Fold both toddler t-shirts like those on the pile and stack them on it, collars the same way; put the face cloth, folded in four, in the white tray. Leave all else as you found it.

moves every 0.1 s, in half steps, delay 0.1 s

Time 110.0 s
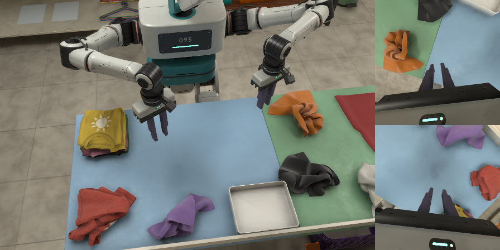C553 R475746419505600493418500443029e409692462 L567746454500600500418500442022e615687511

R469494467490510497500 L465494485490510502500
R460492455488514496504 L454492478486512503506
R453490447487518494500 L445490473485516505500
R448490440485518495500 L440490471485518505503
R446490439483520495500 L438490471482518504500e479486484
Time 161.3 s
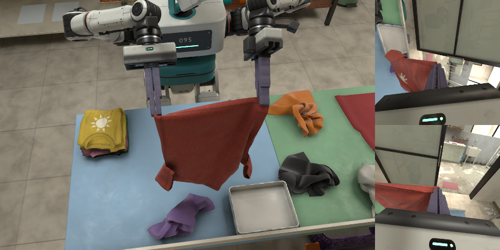C553 R481669379511545411401500488002e415673472 L547670387499552415524417449002e586667500

R499500498
hold
hold
hold
hold
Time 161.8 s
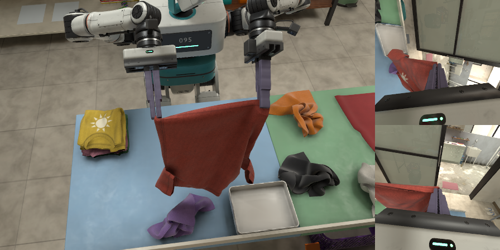C553 R481670379511545411401500488002e415673472 L547670387499552415524417449002e586668500

hold
hold
hold
hold
hold
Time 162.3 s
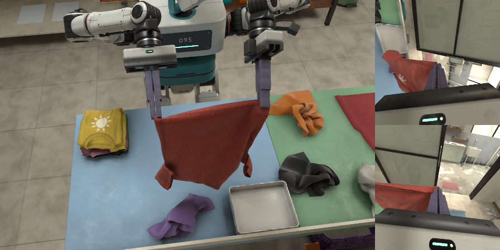C553 R481670379511545411401500488002e415673472 L547670387499552415524417449002e586668500

hold
hold
hold
hold
hold
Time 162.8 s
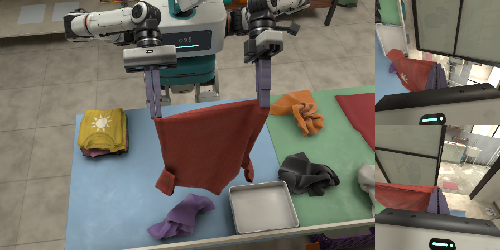C553 R481670379511545411401500488002e415673472 L547670387499552415524417449002e586668500

hold
hold
hold
hold
hold
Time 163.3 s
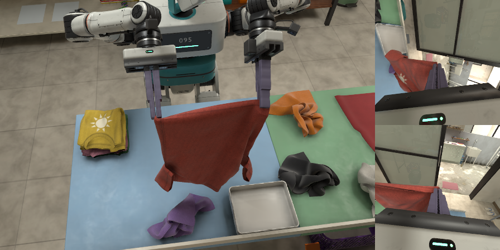C553 R481670379511545411401500488002e415673472 L547670387499552415524417449002e586668500

hold
hold
hold
hold
hold
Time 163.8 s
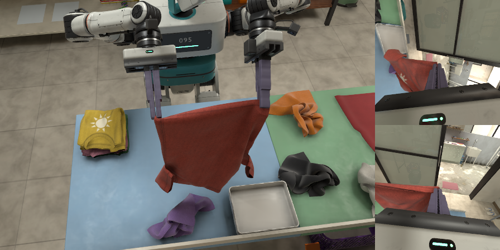C553 R481670379511545411401500488002e415673472 L547670387499552415524417449002e586668500

hold
hold
hold
hold
hold
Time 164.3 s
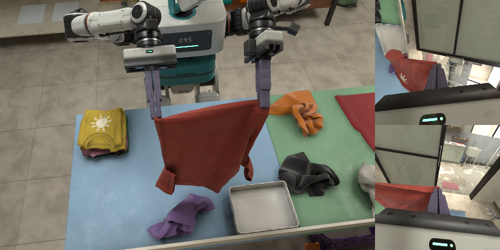C553 R481670379511545411401500488002e415673472 L547670387499552415524417449002e586668500

hold
hold
hold
hold
hold
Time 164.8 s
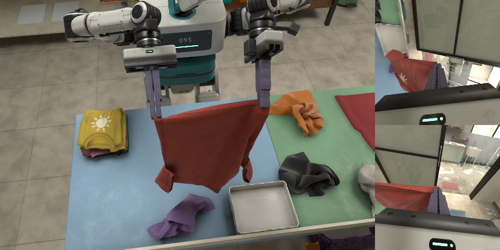C553 R481670379511545411401500488002e415673472 L547670387499552415524417449002e586668500

hold
hold
hold
hold
hold
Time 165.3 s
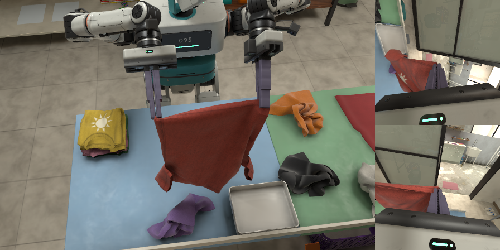C553 R481670379511545411401500488002e415673472 L547670387499552415524417449002e586668500

hold
hold
hold
hold
hold
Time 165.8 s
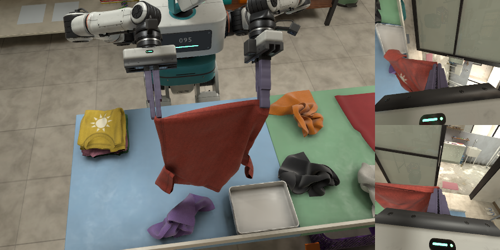C553 R481670379511545411401500488002e415673472 L547670387499552415524417449002e586668500

hold
hold
hold
hold
hold
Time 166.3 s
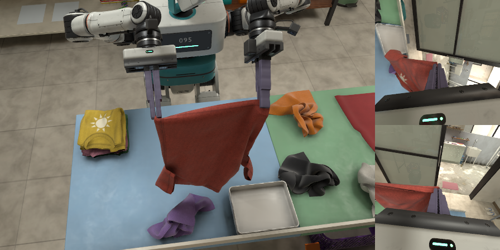C553 R481670379511545411401500488002e415673472 L547670387499552415524417449002e586668500

hold
hold
hold
hold
hold
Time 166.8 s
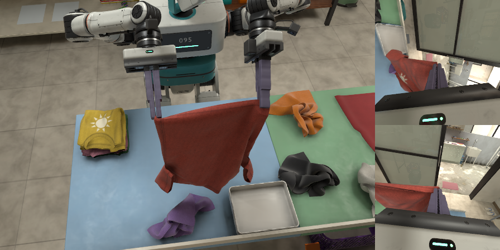C553 R481670379511545411401500488002e415673472 L547670387499552415524417449002e586668500

hold
hold
hold
hold
hold
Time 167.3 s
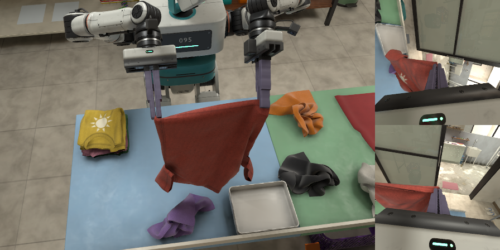C553 R481670379511545411401500488002e415673472 L547670387499552415524417449002e586668500

hold
hold
hold
hold
hold
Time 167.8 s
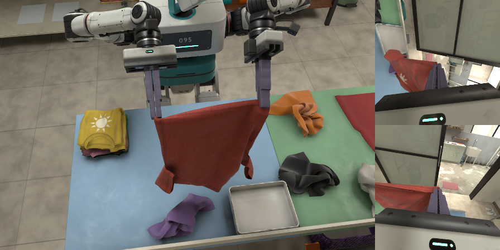C553 R481670379511545411401500488002e415673472 L547670387499552415524417449002e586668500

hold
R499506504 L499506504
R498514511502500499500 L500514511502500499500
R496524518504500501500 L499522520504500501500
R498530524505500502500 L498530524504502501500
R497536527507502502500 L497536527504502501500
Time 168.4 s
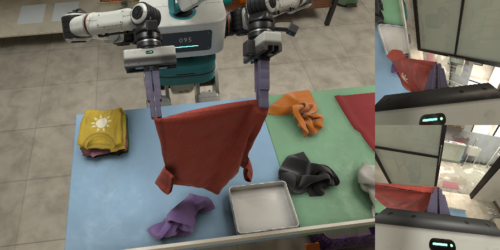C553 R480673381511546412401500487002e413674472 L546673389499553415524418448002e588668501

R496538529506500500500e479500508 L498538529507500502500
R496542529506500500500 L496540531507500502500
R496542531507500502500 L496542531506502500500
R496540531509500501500 L498540530508502499500
R497536533509500501500 L495538534509502501500
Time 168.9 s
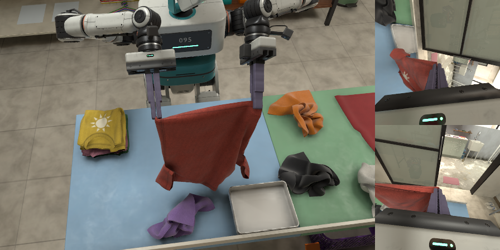C553 R479683389510551414401500488002e407675474 L545683397498557418524421444002e595670505

R494534536509500501500 L495534538507502502500
R495532540507500502500 L495532540507502502500
R495532540507500502500 L495530540509502501500
R495532540509502501500 L495530540508502499500
R495532540509502501500 L495532540508502499500e512500517
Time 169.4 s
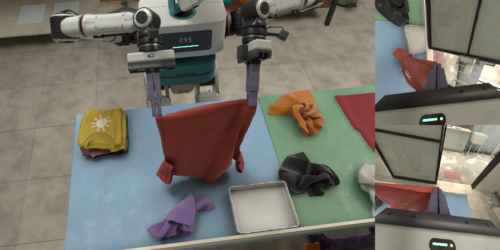C553 R478694400510557419401500488002e402676475 L544694408496563423523425438002e601672509

R495532538509500501500 L495534538509500501500
R494532536509500501500 L495534538510502503500
R496536536509500501500 L496536536509502501500
R497536537509500501500 L498536535509502501500
R496536536511500500500 L496536536511502500500
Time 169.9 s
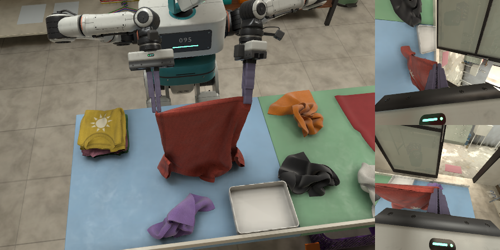C553 R477702410510563423401500488002e399677476 L543702418494568427523430433002e604673512

R496538536511500502500 L496536536511502500500
R495538534510500503500 L496536536509502501500
R495536534509500501500 L496538536510502503500
R496536536511500500500e493500505 L494538536511502502500e508504510
R496536536511500502500 L496536536511502500500
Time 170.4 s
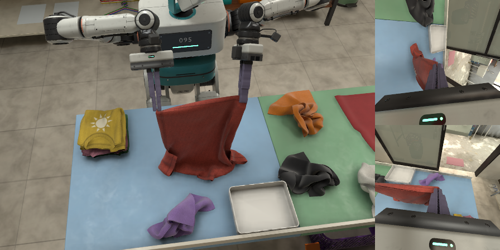C553 R476712419509569428401500488002e396679477 L542712428492574433523436427002e608676514

R496536536511502502500 L496534536511502500500
R495538534511502502500 L495536534511502502500
R495538534511500502500 L495538534513502502500
R496536536513500502500 L496538536513502502500
R496536536513500502500 L496536536513504502500
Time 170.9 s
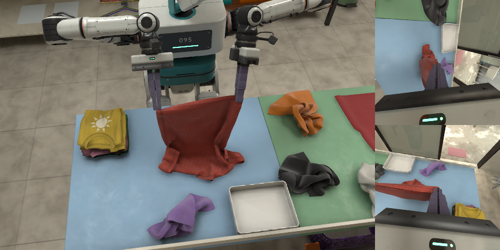C553 R474722429507576436401500488002e395680477 L540722437490580441522444420002e611677516

R496538536513500502500 L496536536513504502500
R495538534513500502500 L495536534513502502500
R495536534513500502500 L495538534513502502500
R495536534513500502500e496502501 L496538536513504502500e506506504
R495536534513500502500 L498538535511504502500
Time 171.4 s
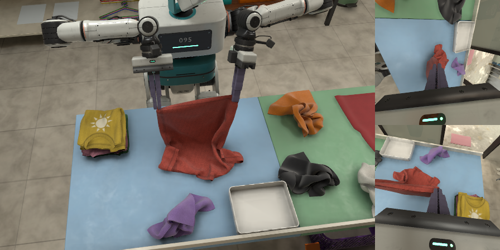C553 R473732439507584446401500488002e394682476 L539732447487587452521455413002e613681516

R496536536513500502500 L496536536511502502500
R498538535513500502500 L495538534513502502500
R495538534513500502500 L495536534515502501500
R495538534513500502500 L496536536515504501500
R496536536515500501500 L496536536513504502500
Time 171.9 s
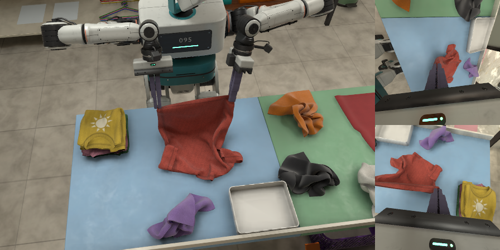C553 R472743449505590457401500488002e393685475 L538744457485592464519467408002e615684516

R496536536516500503500 L496536536513502502500
R496538536516500503500 L496536536515502501500
R495538534513500502500 L496538536515504501500e504506499
R495536534513500502500e501506496 L498538535513504502500
R496536536513500502500 L495536534513502502500
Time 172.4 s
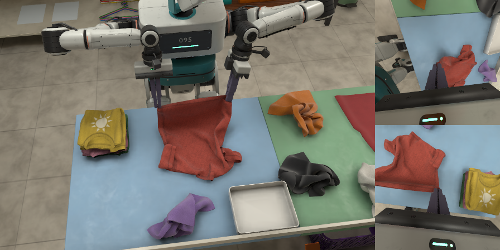C553 R471753458504595469401500488002e393687473 L537753466483595475516478404002e616686516

R497536533513500502500 L495536534514502503500
R495540534513500502500 L497538533513504502500
R497538533513500502500 L497538533513504502500
R497538533513500502500 L495540532511502502500
R496538531513500502500 L496538531511502502500
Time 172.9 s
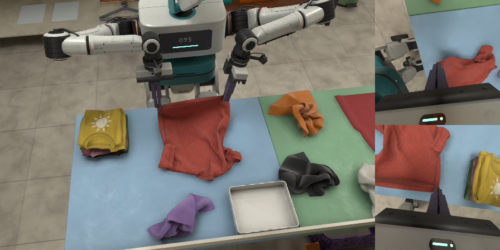C553 R470763467502598480401500487002e394690470 L536763475481597488514491401002e617689514

R496536529511500500500 L498536529511502500500
R496532525509500501500e504508494 L496532525509502501500
R496526518507502502500 L497524520507502502500
R498518513504500501500 L499518515
L500510506502500499500
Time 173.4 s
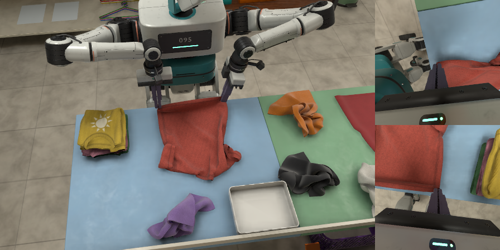C553 R469773475501600490401500488002e395694468 L535773483479598497512500401002e618693511

R499502503 L499502503502500499500
L500500500
hold
hold
R501506502504502501500 L499504504503500497500
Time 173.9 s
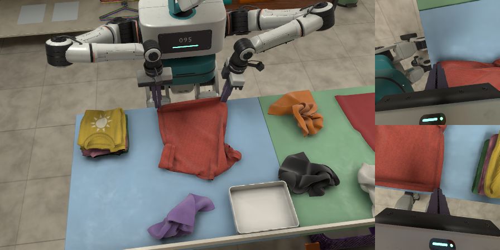C553 R469773475501600491401500487002e395695468 L535774483479598498512500401002e618693511

R499512504509502501500 L500512506505500492500e480482480
R497518510514500503500 L501518508508502486500
R496520512518500502500 L500520511509502484500
R497518510515500501500 L500520511509500484500
R498514507511500500500 L501514508507500489500
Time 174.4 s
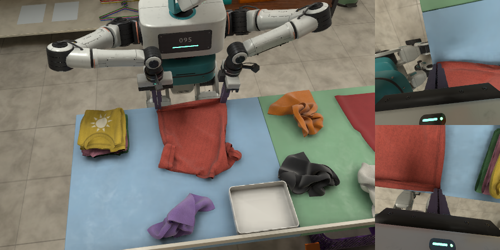C553 R468777478500600502401500488002e395698466 L535778486490599504512505401002e612689504

R499508504507500502500 L502506506
R498502501503500501500 L501502502502500499500
hold
hold
hold
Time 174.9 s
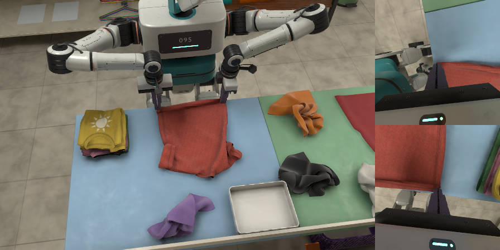C553 R468779478499600506401500488002e394700466 L535779487494600507512508401002e608688500

R498500501500500500515 L500498506502500499515
R496498499500500500533 L498496513506500498532
R496496499 L498494518508500497500
R496496499 L497494516508500497500
L500496511
hold
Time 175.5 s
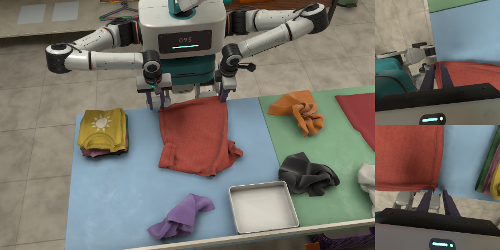C553 R467778478499600506401500488035e393700466 L535778490495599511512512401030e607687499

L500500500
hold
hold
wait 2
R500484500 L500484500498504501500
R500466500 L502466499498508501500
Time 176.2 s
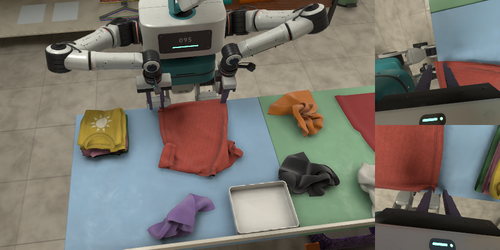C553 R467778478499600506401500488035e393700466 L535778490495599512512512401034e607687499

R501450497497500499500 L508452497498510501500
R501442496e497468516 L508444493498514501500e510484528
R501444491498500501500 L509446488496522501500
R500452487496500501500 L511454483496530499500
R500460477 L514460474496534499500
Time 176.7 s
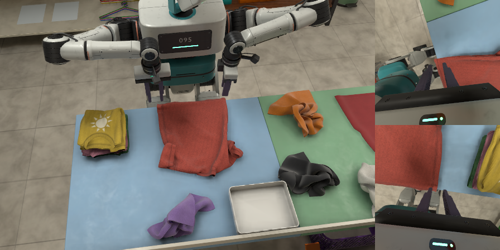C553 R467764477500600504401500488035e392694470 L536764488496599509496509400034e609684505

R501462468497500499500 L514462467496534499500
R499466456 L515466460495534498500
R500470447498500501500 L516470451493536498500
R500476436496500501500e508494497 L518476444494536500500e497502492
R500480430e507496495 L520480439496534499500e497502491
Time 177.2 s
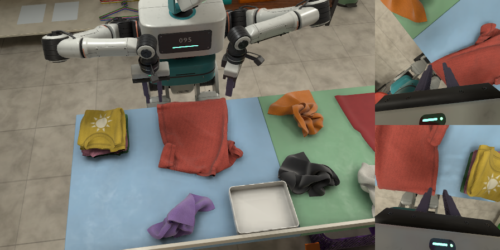C553 R467754465500600502401500488035e392692471 L541754477499600505463504407034e610685505

R498486430496500499500e508502493 L518486438495532498500e493504488
R499492432e510504492 L517492441493530498500
R500496442 L515496452496522499500
R500498460 L510498464497516499500
R498500477 L504498482497508499500
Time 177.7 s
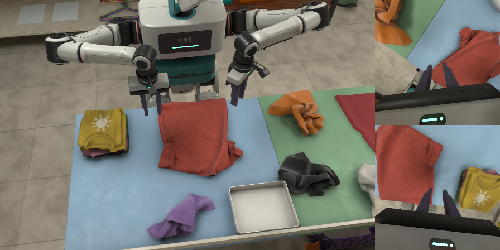C553 R467751448500600500401500488035e395692469 L545751462500600501440501420034e609687502

hold
L502500499
hold
hold
hold
R507506489498502501500 L499504485500506500500
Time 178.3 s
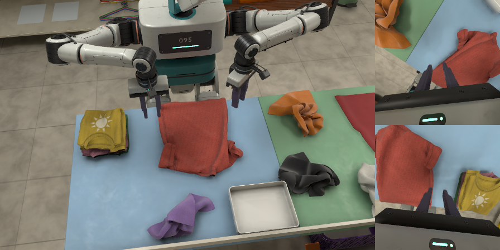C553 R467751446500600500401500488035e395693468 L546751461500600500439500421034e609687502

R513512476500506500500 L499508468500514500500
R520522463500510500500 L499514451500522500500
R525526452500512500500 L500518436500526500503
R531532444500514500500 L500520423500532500500e473512461
R534534436499514498500 L500522417498536501504e468514458
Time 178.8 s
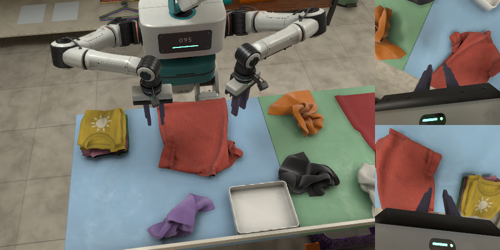C553 R471755439499600500400499494035e401694464 L546754451500600501428501431034e605690496

R534536436497514499500 L499524415498536501500e465518457
R534536436497516499500 L501524415498534501500
R531534440498514501500 L501520421497532499500
R528530447498512501500 L500518430497530499500
R524522459497510499500 L499514445498524501500
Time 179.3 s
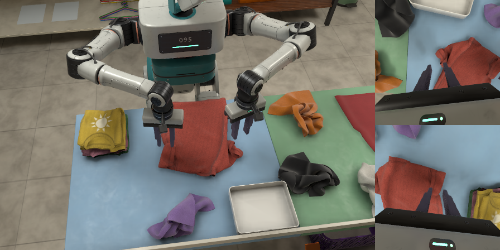C553 R480765421499600500400499508035e414699457 L546760428500600501409501458038e595695484

R517514470499508498500 L501510461498516501500
R507508485 L501504480497508499500
L500502494
hold
hold
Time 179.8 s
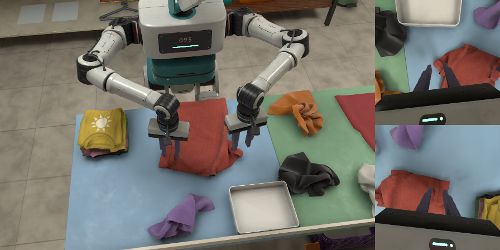C553 R484769415500600500401500514035e420702455 L546763419501600500404501471038e590698479

R501502496499498498500 L502504499500496500503
R499504492499496498500 L502512499500494500504
R498508488499496496500 L502522499500490500500
R498512488500494494500 L502528499500486500507
R498516488502492493500 L502532499500484500500
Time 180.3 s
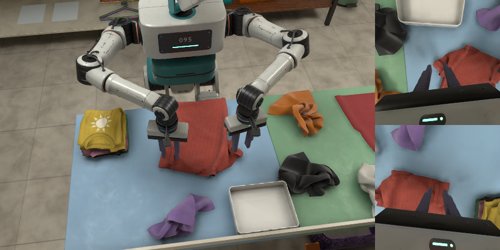C553 R483770413501600499401502512035e419702455 L546765419501600500406501466038e591699479

R498520490500492494500 L502534499500484500500
R499520492501494496500 L502534499500488500500
R499522496501496497500 L500534500500492500500
R499522498499498498500 L500532500
R498522501 L503530501
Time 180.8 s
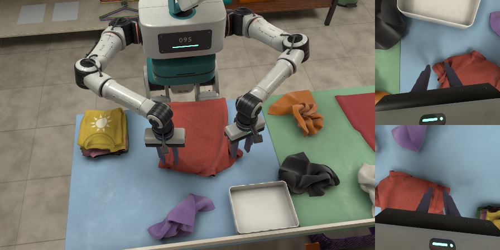C553 R483775411507600501400507505035e417707454 L546775419501600500411501455045e592704478

R498518501 L500524500
R500514500e502498499 L500516500e501500502
hold
R500500500500500500497 L500500500
hold
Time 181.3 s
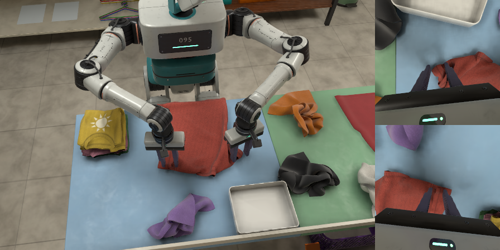C553 R483779411507600500400507505035e417707454 L547780419501600500411501455045e592704478

hold
R500500500500500500509
hold
hold
hold
hold
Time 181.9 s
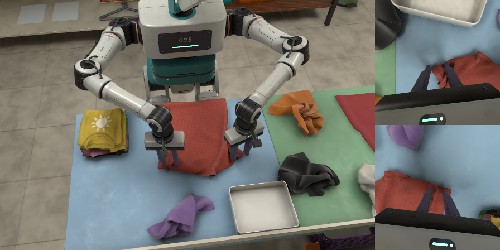C553 R483779411507600500400507505034e417707454 L547780419501600500411501455045e592704478

hold
R500504500
R500506500500500500492 L500502500500500500489
R496504501
R492502501500500500490 L500500500500500500479
R491500499500500500490 L500500500
R491500499500500500490 L502500499500500500490
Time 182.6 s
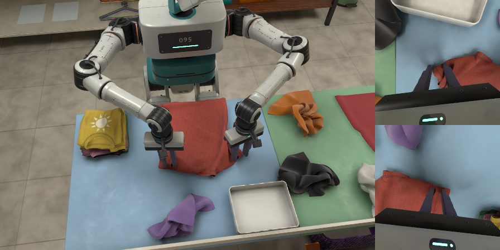C553 R482780411507600500400507505024e416708455 L547780419501600500411501455027e592704478

R492500501 L502500499500500500490
R494502500500500500493 L500500500500500500491
R494502500500500500493 L500500500500500500493
R492502501
R494500500
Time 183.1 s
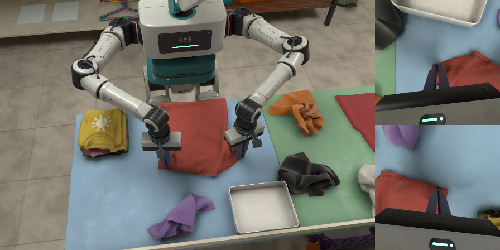C553 R480780411507600500400507505005e414708455 L547780419501600500411501455007e592704478

R496500499
hold
hold
hold
R498496501 L502496499
R496488499 L504488499
